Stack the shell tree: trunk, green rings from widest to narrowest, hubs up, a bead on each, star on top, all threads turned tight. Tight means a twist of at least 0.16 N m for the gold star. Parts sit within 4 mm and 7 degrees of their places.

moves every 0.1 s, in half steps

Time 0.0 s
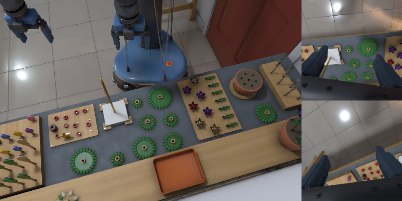C563 R385663402500600500600500497094e420627470 L478659387500600500600500497094e517618454

hold
R502500499498508499500 L502500501499492502500
R505500494494520495500 L507500502495482504500
R513504488491534492500 L516500505494468506500
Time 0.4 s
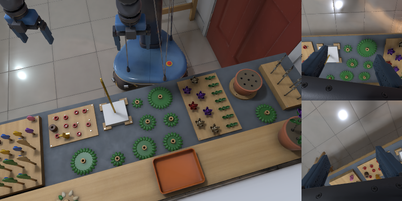C563 R386663401502600497599497486094e420628471 L479659388498600497600502507094e519620455

R521506481490546488460 L528500510491456511460
R530508474487556485460 L538502515490446514460
R536508468486564481460 L545502518488438516460
R539508463487568477473 L550502518487434519500
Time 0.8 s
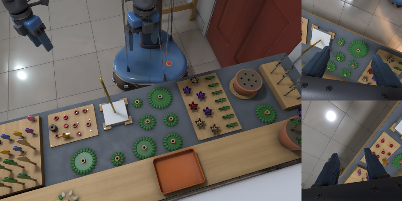C563 R393665394511598485582482445044e421628472 L487659391490599486587515548078e526626465

R541508462488570474500 L554504519489434520460
R541506462490568474500 L552504520490436522460
R543504462489568472500 L552504520491436524472
R545502461491568469500 L554504519491436526500
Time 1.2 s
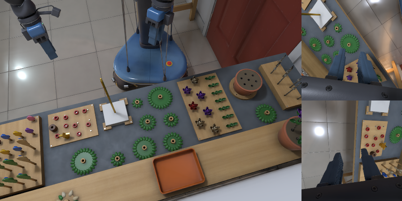C563 R401667387518594471544466417039e423630474 L498660394484595474555531578028e536633479

R547498463492566467500 L554504519492436528500
R548494464492566467500 L555504521492438530500
R548492464493564464500 L555504521492438530500
R548492466493564462500 L555504521493438531500
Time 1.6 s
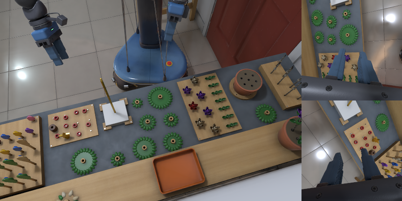C563 R413666377523586453482457412039e427631477 L512661399479588457497543590028e543635496

R546490467492562461500 L552504520493440533500
R546490467493560458500 L553504522492442536500
R544488468493560456500 L555504521493442538500
R543490470492558454500 L555506521493442538500
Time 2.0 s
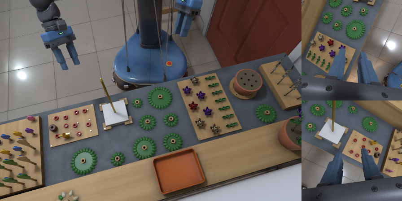C563 R423664370523575438432467434039e430632481 L524662404478579443447539575028e546634513

R544492472493556450500 L555506521491444540500
R539498476492550452500 L553508522492446542500
R531506480493544458500 L552510520490448543500
R521512485494534466500 L545514518490452541500
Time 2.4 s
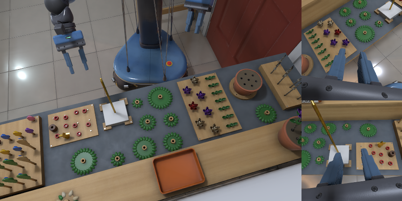C563 R431664364522563426406492466039e433634486 L536664409480568429412519543028e543631528

R510516493495522476500 L538520515493458538500
R503514497498512486500 L526522511495468531500
L514520506494478521500
R500502500 L507514502497488511500
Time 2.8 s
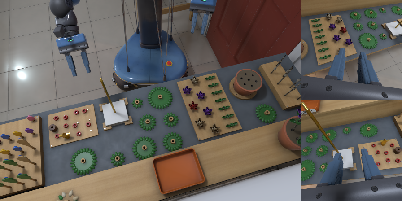C563 R432666364521560423404500473039e434634488 L540669411483560422402501522028e539628535

L502506501
hold
hold
hold
B504498499
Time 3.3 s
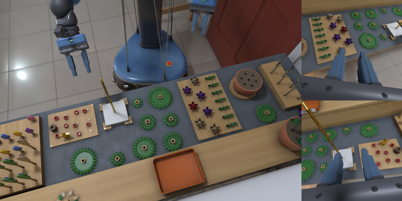C563 R432666364521560423404500473039e434634488 L541669411483560422402500521028e539628535

B510494497
B518491494
B524488492
B529485491
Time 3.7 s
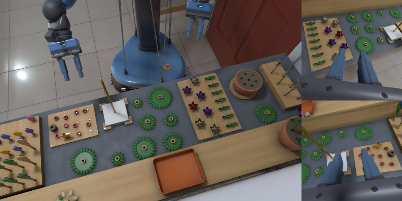C563 R426666359520560423403500475039e430634482 L535669404481560422403500523028e536628528

B532482490
B535481489
B536480488
B536480488
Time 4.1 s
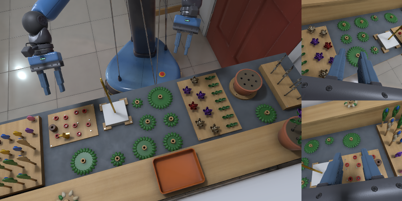C563 R409666344517560422402500478039e419634469 L520669384478560423404500527028e527628511

B535481488
B534482489
B530484490
B525486492
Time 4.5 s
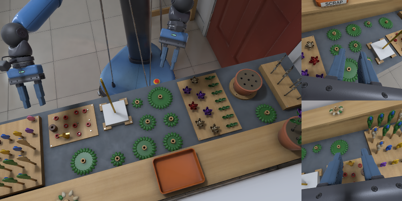C563 R395667332515560422402500482039e409634456 L507669369476561424405500530028e518628495

B520490493
B514493495
B507496498
hold
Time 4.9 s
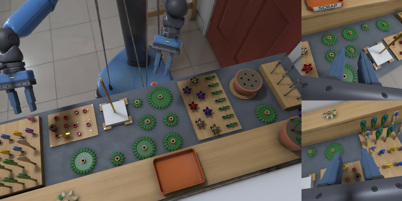C563 R389667328514560421402500483039e404634451 L502669364475561424405500531028e514628488

hold
hold
hold
hold
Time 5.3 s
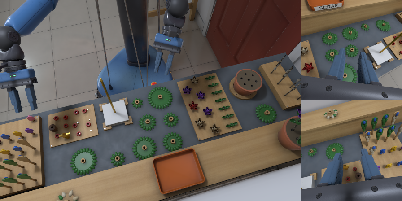C563 R390666329514560421402500483039e404634451 L503669365475560424405500531028e514628488

hold
R500504500 L500502500
R501510502e500512500 L501510502e500512500
R501522502e500526500 L501524502e500526500
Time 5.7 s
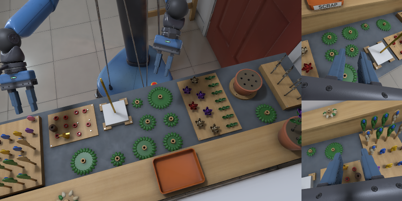C563 R390668328514560421402500483039e404635451 L503671364475560424405500531028e513629488

R500534500e500536500 L500536500e500536500
R499544498e500540500 L499544498e500540500
R499550498e500542500 L499550498e500542500
R500548500e500542500 L500546500e500542500
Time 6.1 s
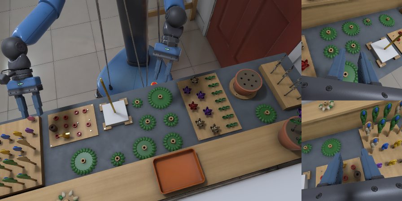C563 R390679328514560421402500483039e404643451 L503681364475560424405500531028e514637488

R500542500e500542500 L500542500e500540500
R501538502e500540500 L501540502e500540500
R501538502e500540500 L501538502e500540500
R500540500e500540500 L500538500e500540500
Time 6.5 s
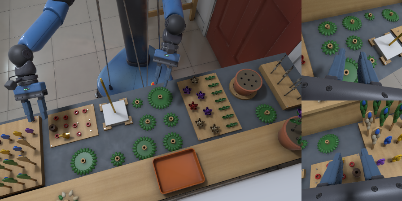C563 R390688329514560421402500483039e404653451 L503690364475560424405500531028e514646488

R500540500e500540500 L500540500e500540500
R500538500e500540500 L500540500e500540500
R500536500e500540500 L500538500e500540500
R500536500e500540500 L500536500e500540500
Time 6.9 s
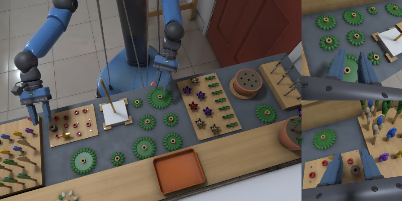C563 R390696328514560421402500483039e404661451 L503698364475560424405500531028e514655488

R500538500e500540500 L500538500e500540500
R500540500e500540500 L500538500e500540500
R500536500e500540500 L500536500e500540500
R500526500e500540500 L500528500e500540500
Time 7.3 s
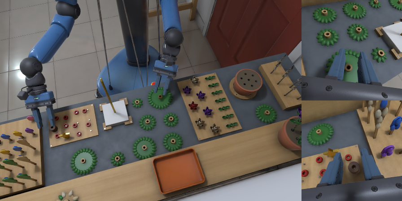C563 R390705328514560421402500483039e404670451 L503708364475560424405500531028e514664488

R500514500e500526500 L500516500e500526500
hold
L501500502
hold
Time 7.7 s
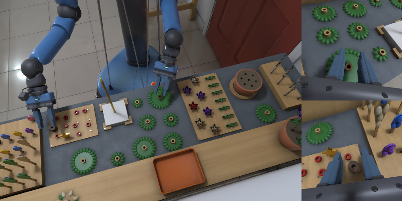C563 R390706328514560421402500483039e404674451 L503709364475560424405500531028e514668488

hold
R500502500
R500508500
R504522501
R505532503
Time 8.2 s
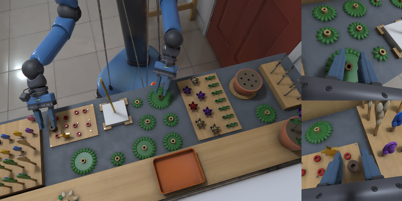C563 R390708328514560421402500483039e404674451 L503709364475560424405500531028e514668488

R502532501
R500528500
R500520500
R500512500
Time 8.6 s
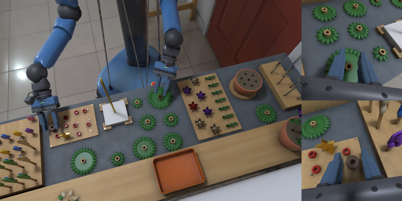C563 R390714328514560421402500483039e404674451 L503709364475560424405500531028e514668488

hold
hold
R500500500500498500461
hold
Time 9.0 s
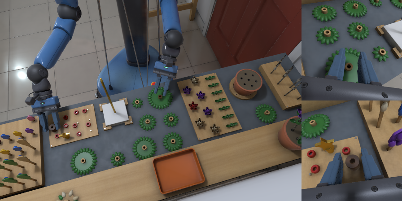C563 R391715328514560421402500482039e404674451 L503709364475560424405500531028e514668488

hold
hold
hold
hold
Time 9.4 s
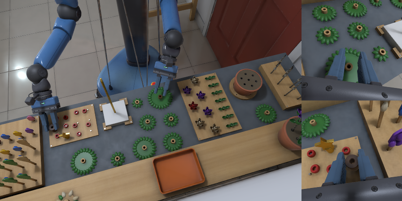C563 R390715328514560421402500482027e404674451 L503709364475560424405500531028e514668488

hold
hold
R500488500
R501472502
R508454506500496500500
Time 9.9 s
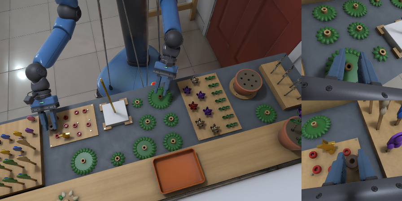C563 R390712329514560421402500482027e404674451 L503709364475560424405500531028e514668488

R518440511500492500500
R532426517500488500500
R547418523500484500500
R554418527500482500500
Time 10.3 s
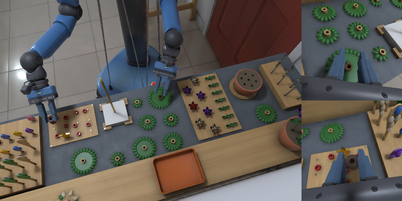C563 R397697332521560423404500474027e405674454 L503709364475560424405500531028e514668488

R557420530500482500500
R560422532499482498500
R562422531499480498500
R562424531500480500500
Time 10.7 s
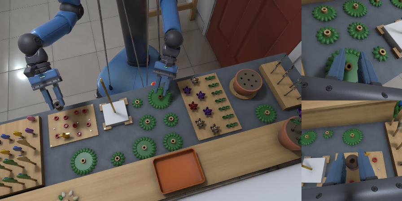C563 R410679339531560426408500461027e406674455 L503709364475560424405500531028e514668488

R562424531502482499500
R560422532501482498500
R560422532499480498500
R562422533500480500500
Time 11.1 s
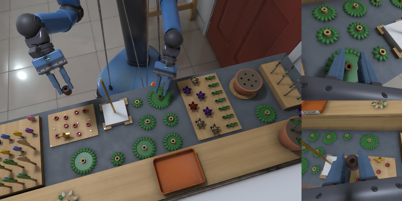C563 R423662346541560431414500449027e407674451 L503709364475560424405500531028e514668488

R562422533500480500500
R564422531500480500500
R565426528500480500500
R563436521500482500500
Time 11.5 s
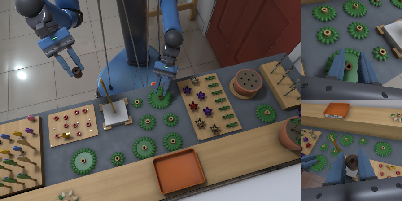C563 R437645353550560438423499437027e408671441 L503709364475560424405500531028e514668488

R558450512501484498500
R546474500501488498500
R531494493500492500500
R515500493
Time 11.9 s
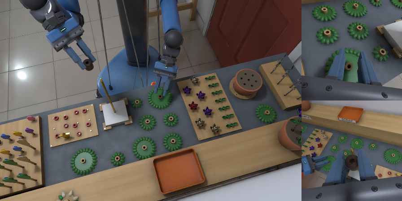C563 R448639354556560443429500430027e411669433 L503709364475560424405500531028e514668488

hold
hold
hold
hold
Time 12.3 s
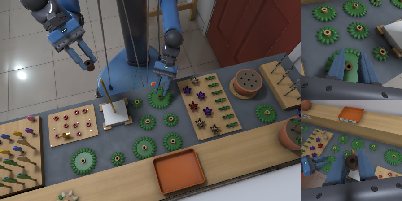C563 R448639354556560443429500430027e411669433 L503709364475560424405500531028e514668488

R508500493 L501514502
R516500485 L499530502
R527498473 L501534502500498500500
R535498464 L501530502
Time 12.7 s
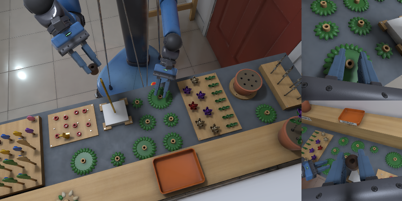C563 R453639349556560444429500429027e413668430 L503715365476560424405500530028e514668488

R529500472 L500524500
R516500485 L500514500500500500472
R506504494 L498506501
R500512500
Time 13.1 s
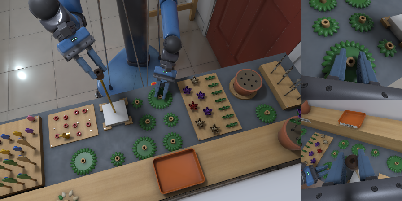C563 R456640346556560443429500430027e415666428 L502718365476560424405500530018e514668488

R498518501
R500520500
R500524500
R500530500
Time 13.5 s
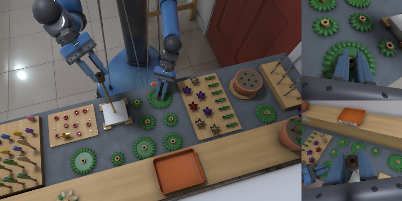C563 R456645346556560443429500430027e414668432 L502718365476561424405500530016e514668488

R500542500 L501500502
R501556502
R501572502
R500584500
